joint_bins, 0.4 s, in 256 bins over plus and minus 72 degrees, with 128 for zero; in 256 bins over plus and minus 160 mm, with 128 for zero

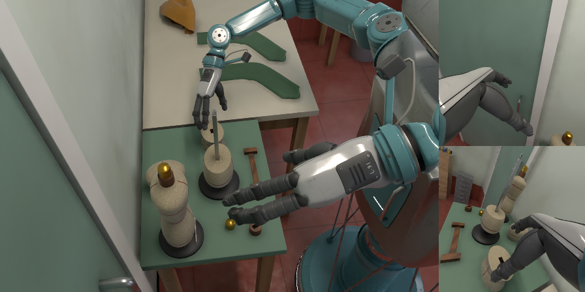R joints 73 72 -79 88 135 -50 -55, 491 -315 126, -7 35 -94, 63 75 23, 96, tips 15 -12 123, 24 106 124, 7 106 125. L joints 18 141 33 124 94 -50 123, 463 202 558, 59 -46 -67, -74 -64 -21, 96, tips 15 12 123, 21 -106 124, 4 -106 125. Torso joints 278. Base. Camera 535 466 967, -4 -62 -78, -99 12 -4

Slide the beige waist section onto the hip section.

124 131 124 126 128 142 162 255 128 128 128 128 128 128 128 128 128 128 128 128 128 128 128 128 255 128 128 128 128 128 128 128 128 128 128 128 128 128
